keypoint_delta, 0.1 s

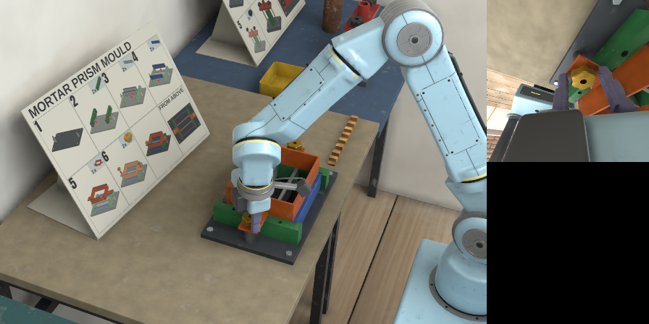R 39 1018 1074, 1 100 1, -35 0 94, 42. Camera 1893, 1 63 78, 100 -2 0

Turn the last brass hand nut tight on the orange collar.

R507500507525499515477501483
